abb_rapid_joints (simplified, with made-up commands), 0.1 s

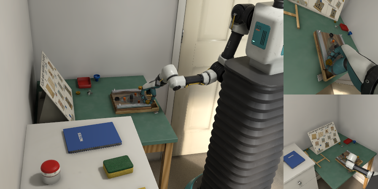R joints 2 6 92 -25 -74 60, 427 -353 64, 0 1 -100, 55 -83 -1, 19, tips 15 30 124, 24 64 126, 6 63 125, -10 42 57, -22 42 51. Torso joints 453. Base. Camera 1251 977 978, -44 -75 -49, -88 48 6
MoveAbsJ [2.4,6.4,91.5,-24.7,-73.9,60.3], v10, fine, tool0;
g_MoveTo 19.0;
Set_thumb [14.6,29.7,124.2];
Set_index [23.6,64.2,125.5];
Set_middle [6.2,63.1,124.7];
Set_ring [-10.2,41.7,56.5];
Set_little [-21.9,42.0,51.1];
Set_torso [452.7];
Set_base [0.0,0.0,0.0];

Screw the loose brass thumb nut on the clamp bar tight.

MoveAbsJ [12.2,2.3,78.9,-34.7,-90.2,88.2], v600, fine, tool0;
g_MoveTo 3.9;
Set_thumb [18.5,43.8,120.1];
Set_index [21.9,55.3,122.5];
Set_middle [6.2,58.2,122.8];
Set_ring [-10.2,43.7,55.5];
Set_little [-21.5,41.9,51.3];
Set_base [0.0,0.1,0.0];
